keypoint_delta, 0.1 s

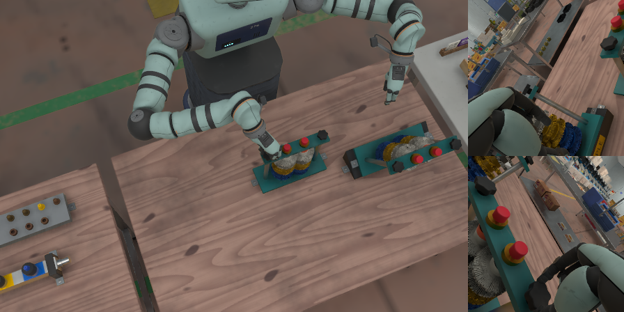R 88 1316 561, 1 100 0, 71 -1 -71, 14, tips 2 20 103, 16 54 106, 5 38 52. L 432 1254 722, 0 100 0, 6 0 100, 21, tips 13 -16 104, 13 -63 105, 6 -36 62. Base. Camera 1525, -1 92 39, 100 1 0

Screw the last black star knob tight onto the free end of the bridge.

R499489499496499504503499498t501498500i500500500m500500500 L499500500501499505500499496t500500500i501499500m500500500 B500500500
